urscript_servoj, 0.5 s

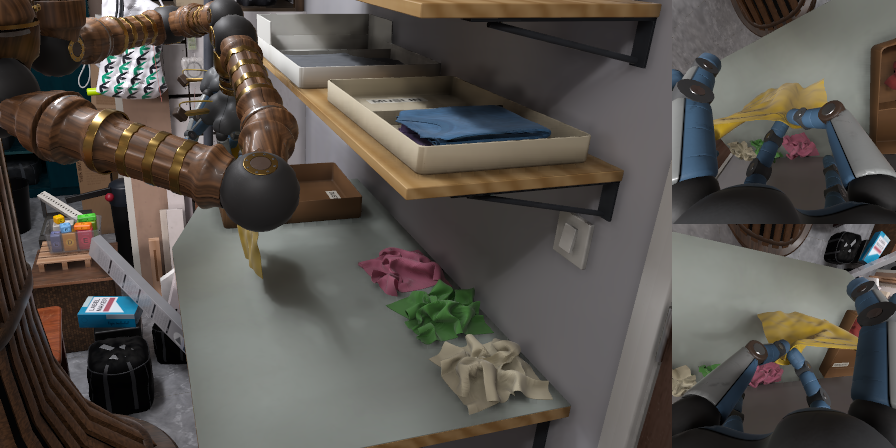R joints 37 77 -73 135 91 -98 38, 457 -18 1117, 0 24 -97, 53 83 20, 0, tips 0 -1 177, 115 0 177, 2 17 175, -116 0 177. L joints 63 89 -78 139 102 -84 14, 462 168 1122, 0 -25 -97, -47 86 -22, 0, tips 0 19 175, 116 0 177, 2 -1 177, -116 0 177. Torso joints 351. Camera 379 -1275 1552, 21 89 -41, 98 -22 3
servoj([0.6423, 1.3467, -1.2678, 2.3509, 1.5934, -1.7022, 0.6609]) # right
rq_move(255) # right
set_thumb([0.000, -0.001, 0.177]) # right
set_index([0.115, 0.000, 0.177]) # right
set_middle([0.002, 0.017, 0.175]) # right
set_ring([-0.116, 0.000, 0.177]) # right
servoj([1.1027, 1.5617, -1.3651, 2.4197, 1.7736, -1.4720, 0.2420]) # left
rq_move(255) # left
set_thumb([0.000, 0.019, 0.175]) # left
set_index([0.116, 0.000, 0.177]) # left
set_middle([0.002, -0.001, 0.177]) # left
set_ring([-0.116, 0.000, 0.177]) # left
set_torso([0.351])

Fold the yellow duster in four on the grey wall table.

servoj([0.6428, 1.3462, -1.2693, 2.3507, 1.5916, -1.7028, 0.6593]) # right
set_thumb([0.000, 0.024, 0.158]) # right
set_index([0.116, 0.000, 0.177]) # right
set_middle([0.000, -0.016, 0.151]) # right
servoj([1.1025, 1.5612, -1.3657, 2.4173, 1.7734, -1.4730, 0.2385]) # left
set_thumb([0.000, -0.002, 0.161]) # left
set_middle([0.000, 0.035, 0.146]) # left
set_ring([-0.115, 0.000, 0.177]) # left
